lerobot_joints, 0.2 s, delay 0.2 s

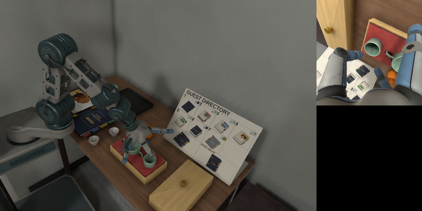R joints 44 17 8 132 -15 15 -123, 443 -410 911, 41 -23 -88, 36 93 -7, 51, tips 0 -36 156, 122 0 140, 0 34 156, -123 0 139. Torso joints 568. Base. Camera -27 -922 1651, 57 58 -59, 75 -66 7
{"j1.pos": 43.6, "j2.pos": 17.1, "j3.pos": 7.6, "j4.pos": 132.1, "j5.pos": -15.1, "j6.pos": 15.3, "j7.pos": -123.4, "grip.pos": 32, "thumb_x.pos": 0.0, "thumb_y.pos": -36.4, "thumb_z.pos": 155.7, "index_x.pos": 122.2, "index_y.pos": 0.0, "index_z.pos": 139.7, "middle_x.pos": 0.0, "middle_y.pos": 33.9, "middle_z.pos": 155.5, "ring_x.pos": -122.9, "ring_y.pos": 0.0, "ring_z.pos": 139.2, "t1.pos": 568.4, "forward.pos": 0.0, "left.pos": 0.0, "turn_left.pos": 0.0}

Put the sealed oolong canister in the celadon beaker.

{"j1.pos": 29.2, "j2.pos": 21.8, "j3.pos": -7.4, "j4.pos": 145.0, "j5.pos": -8.1, "j6.pos": 5.4, "j7.pos": -107.2, "grip.pos": 37, "thumb_x.pos": 0.0, "thumb_y.pos": -39.5, "thumb_z.pos": 157.7, "index_x.pos": 124.2, "index_y.pos": 0.0, "index_z.pos": 137.7, "middle_x.pos": 0.0, "middle_y.pos": 39.9, "middle_z.pos": 157.5, "ring_x.pos": -124.0, "ring_y.pos": 0.0, "ring_z.pos": 138.1, "t1.pos": 567.8, "forward.pos": 0.1, "left.pos": 0.0, "turn_left.pos": 0.0}
